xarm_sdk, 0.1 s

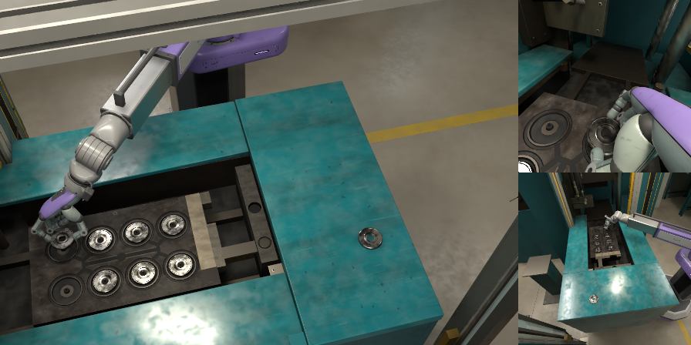R 655 -554 159, 47 -6 -88, -18 -98 -3, 24, tips 17 17 108, 17 79 106, 7 33 71, -8 29 65, -17 31 58. Base. Camera 1486 -364 1475, -54 19 -82, 32 95 1
arm.set_servo_cartesian([654.7, -553.8, 159.2, -178.0, -28.4, -11.4])
arm.set_gripper_position(217)
arm.move_thumb(16.8, 17.0, 108.5)
arm.move_index(17.4, 78.7, 105.8)
arm.move_middle(6.9, 32.9, 70.7)
arm.move_ring(-7.7, 29.4, 64.6)
arm.move_little(-17.3, 31.0, 57.7)
base.move(0.0, 0.0, 0.0)

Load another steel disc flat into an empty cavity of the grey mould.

arm.set_servo_cartesian([648.5, -565.6, 137.1, -178.1, -28.4, -11.9])
arm.set_gripper_position(79)
arm.move_thumb(17.8, 37.8, 101.3)
arm.move_index(20.1, 57.7, 97.6)
arm.move_ring(-8.1, 29.7, 64.3)
arm.move_little(-16.4, 31.1, 57.9)
base.move(0.2, 0.0, 0.0)
